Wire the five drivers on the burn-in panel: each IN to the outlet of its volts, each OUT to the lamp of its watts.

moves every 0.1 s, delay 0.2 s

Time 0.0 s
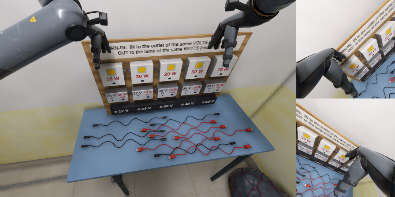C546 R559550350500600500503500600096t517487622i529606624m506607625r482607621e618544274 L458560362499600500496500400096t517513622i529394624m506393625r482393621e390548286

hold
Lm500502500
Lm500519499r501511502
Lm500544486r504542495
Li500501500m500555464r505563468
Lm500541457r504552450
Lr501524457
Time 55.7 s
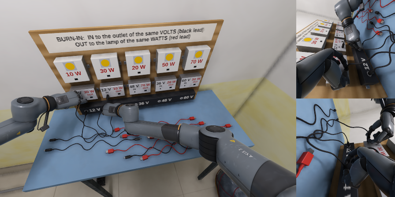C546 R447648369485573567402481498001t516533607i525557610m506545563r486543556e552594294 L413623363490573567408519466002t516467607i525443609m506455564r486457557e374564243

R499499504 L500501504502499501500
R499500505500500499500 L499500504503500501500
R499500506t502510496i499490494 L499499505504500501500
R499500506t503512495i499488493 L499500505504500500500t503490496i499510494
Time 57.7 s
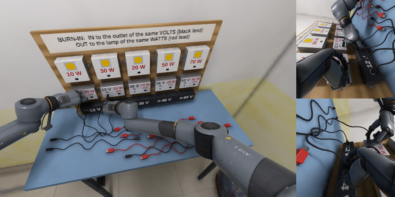C546 R446648374485573567402482498001t517533608i525557609m506545563r486543556e548592297 L413623367489568573407519468002t516467607i525443609m506455564r486457557e375571245

R499502510 L497501509
L497501510
hold
hold
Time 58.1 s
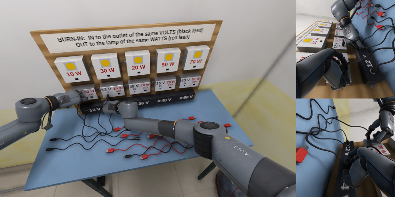C546 R446648374485573567402482498002t517533608i525557609m506545563r486543556e547592298 L412623368489567573407519468001t516467607i525444609m506455564r486457557e375571246

hold
R500502507t503518491i499484490m500500501r500499501 L498501507t502490496i499509495
R500502504500500500500t501508496i500495495m500499505r500498504 L499500503499500500500t500499500i500501500
R500501502t500496499i501508499m500499509r500498507 L499500502t500501500i500499500
R500501501t500491501i501512500m500501507 L500500501t500502500i500498500
R500500498t500489502i501513501m500500506r500500506 L500500498t500502500i500498500
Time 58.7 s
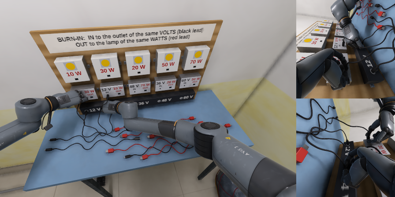C546 R446648373485573567402482498001t517533607i525557608m506544566r487542559e549592296 L413623367489567573407519468002t516467607i525443609m506455564r486457557e375570244

R501499494t500492501i501507501m500500504r500499505 L501499495t500503500i500497500
R503496489t500498500i500502500r500499503 L503496490t501509500i501490499m500501504r500502504
R504493484e516501500 L503493484t501509501m500500506r500501505
R510489479e524500501 L504489478t501504501i501493500m500500506r500501505
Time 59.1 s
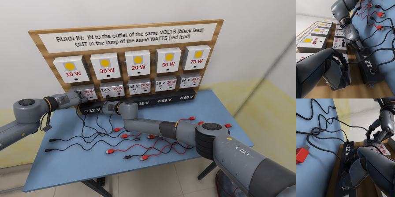C546 R446648371485573567402482498018t517523608i526570609m506544574r487540566e551593295 L413622364489567573407519468007t516471607i525440609m506455564r486457557e375569241

R517486475e533500500 L504487472m500500506r500501505
R520487470e536501496 L501487466t500499500m500501505r500501504
R521489465e535503493 L497489461r500501504
R521490463e534503490 L495490458m500500502
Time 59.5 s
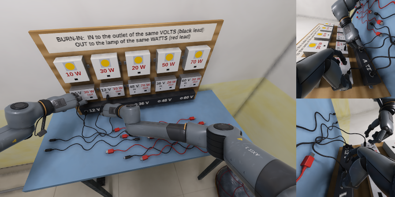C546 R452643361485573567402482498017t517524608i526570609m506544575r487540567e564593294 L414618354489568573407519468017t517476608i526431609m506456572r487459564e374563230

R519491465e530503490 L494491461m500500501e507496458
R512494478e518501493 L495494476e506499473
Re506500498 L498498492e502500490
R500501501 L500500501500501500500e500499499
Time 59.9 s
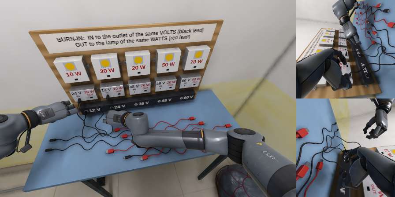C546 R460639347485573567402482498017t517524608i526570609m506544575r487540567e576595291 L412613338488567573407519468016t517476608i526431609m506456575r487460567e376561215

R499502502500500500500 L499502502
R500500500
hold
hold
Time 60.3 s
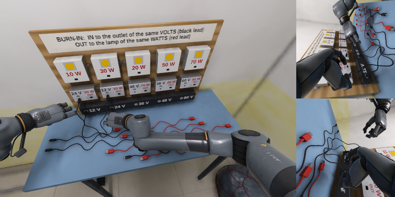C546 R460639346485573567402482498017t517524608i526570609m506544575r487540567e576595290 L412614337489567573407519469016t517476608i526431609m506456575r487460567e376561213

hold
Lt500501501i500498502
L500500501t500506508i501491510
Lt500518514i502478515
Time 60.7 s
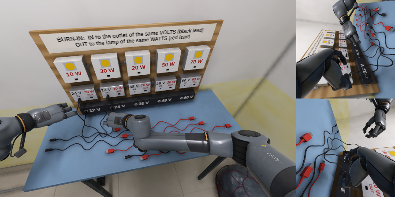C546 R460639346485573567402482498017t517524608i526570609m506544575r487540567e576595291 L412613337489567573407519468016t517476608i526431609m506456575r487460567e376561214

Lt500530513i503472512
Lt500528507i502478505
hold
Lt500508498i500494498
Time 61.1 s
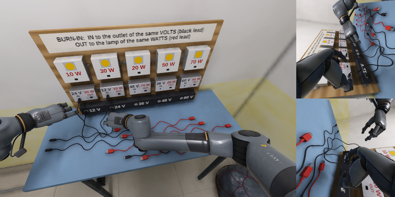C546 R460639346485573567402482498017t517524608i526570609m506544575r487540567e576595291 L412613337489567573407519468054t517500623i528404625m506456575r487460567e376561214

hold
hold
hold
hold
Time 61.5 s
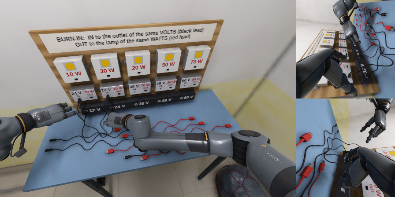C546 R460639346485573567402482498017t517524608i526570609m506544575r487540567e576595290 L412613337489567573407519468069t517513622i529399625m506456575r487460567e376561214

hold
Rt500498504i500503506
Rt499488512i501514514
Rt500478515i502527515
Rt500472510i502530507
Rt501475502i502519501
Rt500485499i501509499
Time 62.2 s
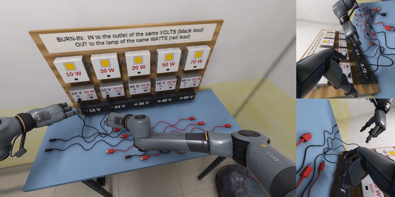C546 R460639346485573567402482498044t517507622i528592625m506544575r487540567e576595290 L412613337489567573407519468069t517513622i529399625m506456575r487460567e376561214

hold
hold
hold
hold
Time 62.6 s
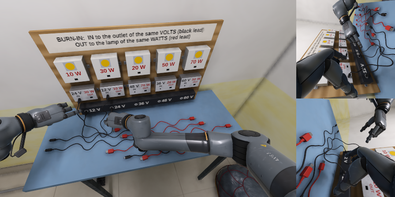C546 R460639346485573567402482498070t517488622i529604624m506544575r487540567e576595290 L412613337489567573407519468069t517513622i529399625m506456575r487460567e376561214

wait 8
R510497492500507500500t500505501i500499500 L500502496499498499500t500495502i500499500
R522494485500513500500t500512502i499493501 L499504493499495499500t500487502i499504500
R535493486500516500500t500517501i499489500 L498506489499494499500t500482502i499510500
R545493491500516500500t500514500i499491499e528506479 L498507488499494499500i499511500
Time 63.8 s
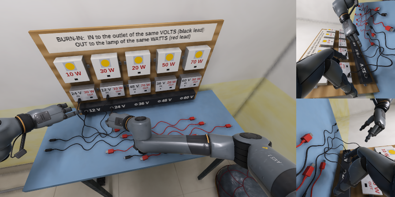C546 R465638343491573568402482507062t517493623i528599626m506544575r487540567e579598286 L412614335487568572408520465064t517508623i528400625m506456575r487460567e377561212

R549494498500516501500t500511500e530502480 L498508489498495499500t500490500i499510500
R550496502499516501500t500511500i500494499 L497509491498495500500t500490500i499510500
R550497505499516500500t500514500i499489500 L497510491499494500500t500488500i499510500
R549496506500516499500t500513500i499487500 L497511491499494499500t500490500i499510500
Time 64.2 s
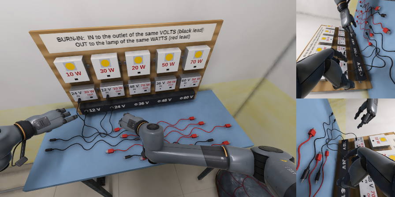C546 R485635341506574567407480530040t517510624i527589625m506544575r487540567e591600278 L410618331482570569412520457040t517491624i527414625m506456575r487460567e378561208

R549496507500516500500i499488500 L496511491498495499500t500492500i499511500
R550497508500516500500t500506500i499488500e521493483 L496511492498495499500t500494500i499512500
R550497509500516500500t500498500i500496500 L496511494499495499500t500493499i499507499
R548497510500516500500t501511497i499487497m500500498r500500498 L496512496499494499500t500497499i500504499
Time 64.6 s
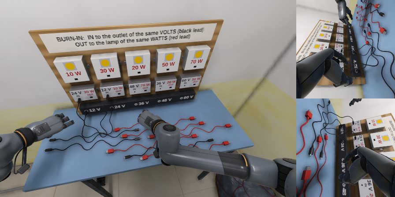C546 R508634344521574564416480551020t517522624i526573625m506544575r487540567e602598269 L408623327478572566416520450022t517480624i526428625m506456575r487460567e380563205

R548498511499516500500t500502500i500497500m500499500r500500501 L495513497498494499500t500501500i500502500
R548497511499516500500t500507499i499493499m500500499r500500499e515490489 L495513498498495499500t500496499i499508499m500500499r500500499
R544497511500516499500t501516496i499485495m500500497r500501498 L495512500498495499500t500499500i500501500m500500501r500501500
R539498510500516499500t500501500i500499500m500500501r500501500 L496510502499494499500t501494499i500504499m500500499r500500499
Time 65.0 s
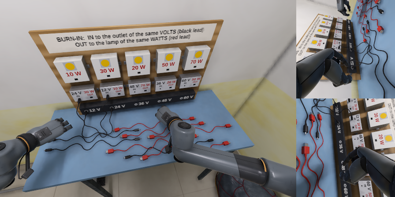C546 R529633348535575556431480569011t517527623i525566624m506544574r487540566e609594263 L406628325474574562421520443016t517477623i525434625m506456575r487460567e381566203

R532499509499516500500t499493501i500507502r500500502 L497508503499494499500t500500501i500496501m500500501r500500501
R523499507500515500500t499489503 L497506503498495500500
R512500504500509500500 L498503502499497500500
R504500501 Li500499500
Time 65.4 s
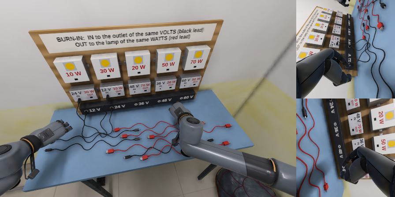C546 R543632352547575546448481583011t517527623i525566624m506544575r487540567e610594261 L404632326469575558426520436013t517475624i525433625m506456575r487460567e380567205

hold
hold
hold
hold
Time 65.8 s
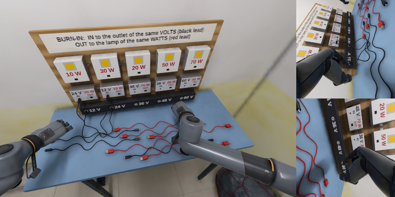C546 R545632352548576545451481585014t517525624i525567625m506544575r487540567e610595261 L404632327469575558427520435015t517475624i525432625m506456575r487460567e380567205

R499500500
R499499500
hold
hold
hold
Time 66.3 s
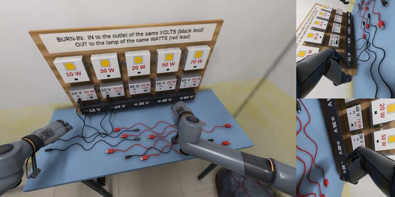C546 R544632352548575545450481585014t517525624i525567625m506544575r487540567e609595261 L404632327469575558427520435015t517475624i525432625m506456575r487460567e380567205

R500498500 L500498500
R500491500e500490502 L500491500e499489501
R500483500e500481502 L500482500e499481501
R500477500e500477501 L500477499e499476500
R500476500e500478501 L501476499e499476500
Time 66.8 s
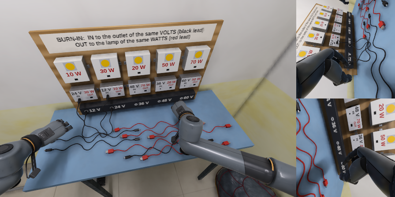C546 R544631352548575545450481585014t517525624i525567625m506544575r487540567e610593261 L404631327469575558427520435015t517475624i525432625m506456575r487460567e380565205

R500477500e500479500 L500478500e500478500
R500484500e499481499 L500484500e501484500
R500493500e499489499 Le501493500
hold
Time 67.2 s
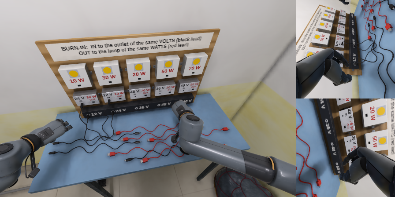C546 R544631352548575545450481585014t517525624i525567625m506544575r487540567e610593261 L404631327469575558427520435015t517475624i525432625m506456575r487460567e380565205

hold
hold
L500499500
R501500499500501500500 L501499500500499500500
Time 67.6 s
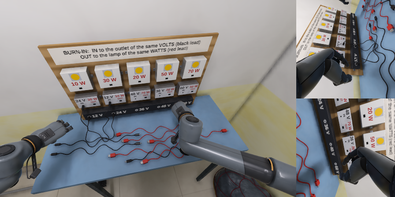C546 R544632352548576545451481585014t517525624i525567625m506544575r487540567e610594261 L405632326469575558427520435015t517475624i525432625m506456575r487460567e380567205

R505504494500504500500 L508501501500492500500
R511508489500507500500 L516503503500485500500
R516512487500508500500 L523503503500482500500
R520515488500508500500 L528504503500482500500
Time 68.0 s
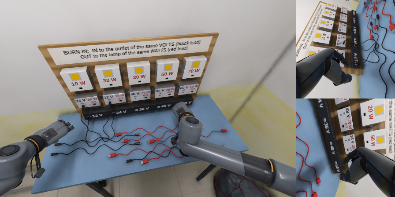C546 R547634350550576542455481587014t517525624i525567625m506544575r487540567e610596259 L408633327463575554434520427015t517475624i525432625m506456575r487460567e379566209

R522517492500508500500 L532506503500481500500
R523519497500509499500 L534507504500481501500
R522520503500509499500 L537509504499482501500
R519521508500508500500 L540511505499482500500
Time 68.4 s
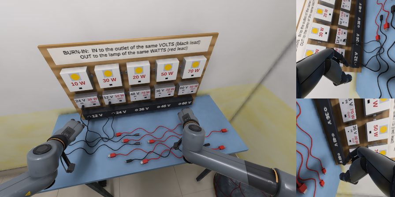C546 R556641346555575536466481592014t517525624i525567625m506544575r487540567e611597254 L420635328449575542457520412015t517475624i525432625m506456575r487460567e378577222

R517521513500508500500e494505506 L542512506499482500500
R515521517500509500500 L545514507500481500500
R512519520500508500500 L546517509500482500500e556552536
R510519521500508500500 L546521512499482500500e560542537
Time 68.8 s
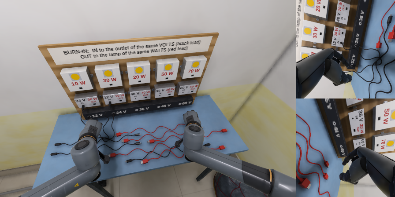C546 R564650351559575528478481596014t517525624i525567625m506544575r487540567e608600256 L437640330440575526482519403015t517475624i525432625m506456575r487460567e395605234

R507520523500508500500 L542527517499482500500e562532537
R504520523501508500500 L537533521500482500500e560522535
R502518521501508500500 L524535525500482500500
R500516518500508500500 L511533527500482499500
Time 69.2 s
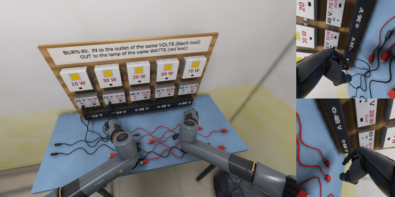C546 R567659360563575521490481598014t517525624i525567625m506544575r487540567e599604262 L455652336435575508509519402015t517475624i525432625m506456575r487460567e421620250

R499512515500508500500 L502528525500482499500
R498509511500508500500 L498521519500483500500
R499505506 L497511510500490500500
L499503503
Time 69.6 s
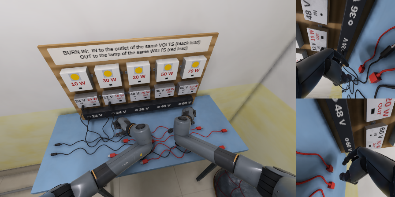C546 R567665367565575513503481598014t517525624i525567625m506544575r487540567e590607268 L458664346434575490535519408015t517475624i525432625m506456575r487460567e439620261

hold
hold
hold
hold
